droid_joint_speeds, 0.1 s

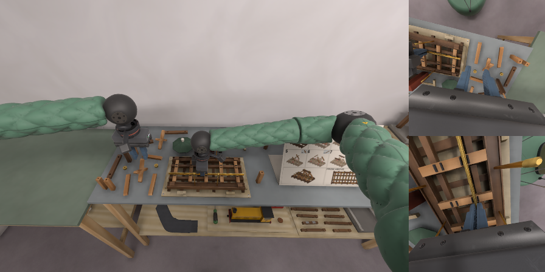R joints 76 28 -101 117 70 -80 1, 579 24 942, 0 0 -100, -100 -1 0, 3. L joints 87 65 -93 137 84 -87 73, 529 256 1121, 0 0 -100, 0 100 0, 28. Torso joints 829. Base. Head 1 43. Camera 147 6 1593, 73 2 -69, 3 -100 0

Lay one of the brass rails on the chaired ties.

[-0.01, -0.02, -0.01, -0.02, 0.00, 0.01, -0.03, 1.00, 0.00, 0.00, 0.00, 0.00, 0.00, 0.00, 0.00, 0.75, 0.000, 0.000, 0.000, 0.00, 0.00, 0.00]
